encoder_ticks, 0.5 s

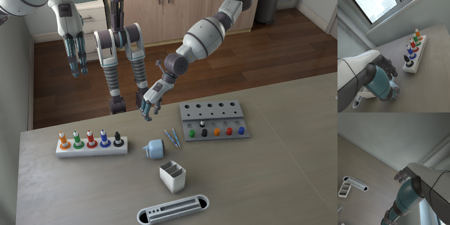R joints 100 55 -58 100 -115 96 -134, 731 -338 1367, 0 0 -100, 99 -17 0, 119, tips 21 -14 152, 30 130 154, 6 130 155. L joints 97 33 -113 105 59 -25 25, 621 -70 913, 6 -11 -99, -43 89 -12, 31, tips 21 -33 153, 34 -84 154, 9 -84 154. Torso joints 543. Camera 1579 -429 1932, -64 30 -70, 41 91 1
3191,2678,1393,3189,738,3141,521,119,21,-14,152,30,130,154,6,130,155,3153,2427,767,3242,2723,1769,2331,31,21,-33,153,34,-84,154,9,-84,154,543

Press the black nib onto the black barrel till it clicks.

3192,2677,1393,3189,737,3143,522,119,21,-14,152,30,130,154,6,130,155,3196,2527,665,3213,3001,1865,2007,31,21,-32,153,34,-85,154,9,-84,154,543
